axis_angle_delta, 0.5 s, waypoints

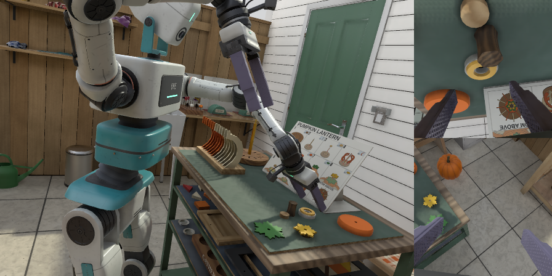R 441 -252 401, 49 -9 -87, -17 -99 0, 128. L 670 106 67, 53 41 -74, -62 79 0, 86. Base. Camera 459 -904 459, -18 95 -24, 96 22 16

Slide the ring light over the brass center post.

right position: 0.0 0.0 0.0
left position: -0.3 0.0 -3.8
